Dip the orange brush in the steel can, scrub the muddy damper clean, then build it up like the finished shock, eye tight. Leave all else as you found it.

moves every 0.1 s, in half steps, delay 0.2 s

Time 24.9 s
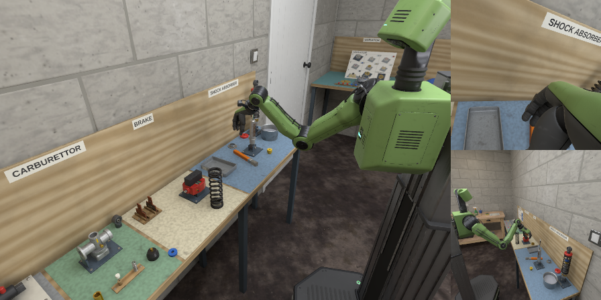C529 R511633534483598491462502592048t515515624i521578625m504579625r488579622e585634511

B471498567
B474498558
B479499547
R498500501 B485499534
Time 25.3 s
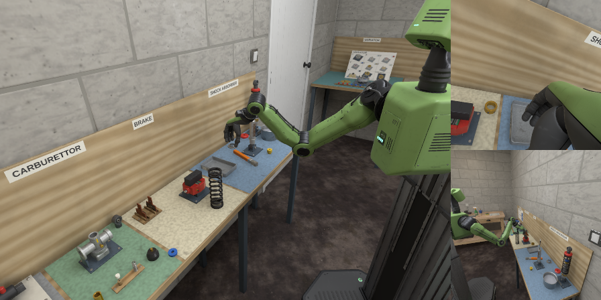C529 R504633504485598487443502582048t515515624i521578625m504579625r488579622e580634497

B491499521
R498502501
R498502501
hold
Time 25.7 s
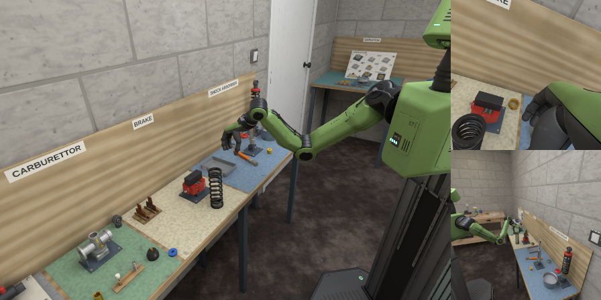C529 R502633488487598486434502575048t515515624i521578625m504579625r488579622e580634490

R500500500
hold
hold
hold
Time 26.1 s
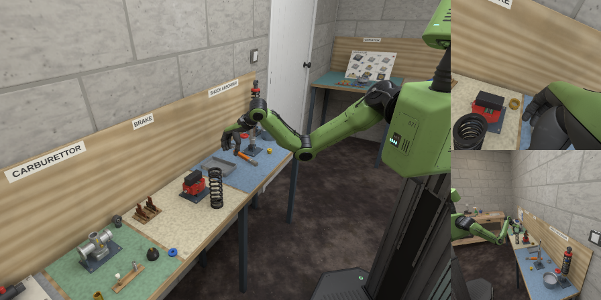C529 R502633488487598486434502575048t515515624i521578625m504579625r488579622e580634490

hold
R500504500
R500516500e500516500
R500532500e500534500
